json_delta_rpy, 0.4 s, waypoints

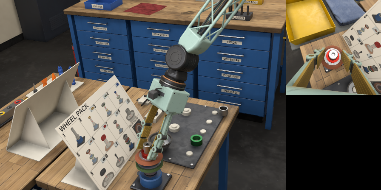R 772 511 157, 25 42 -87, 86 -51 0, 64. Camera 239 1397 977, 44 -74 -50, -88 -46 -9

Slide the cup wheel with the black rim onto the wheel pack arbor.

{"arm": {"position": {"x": -14.5, "y": -37.2, "z": 25.1}, "rotation": {"roll": 0.6, "pitch": -0.3, "yaw": -1.5}, "grip": 0.59}}
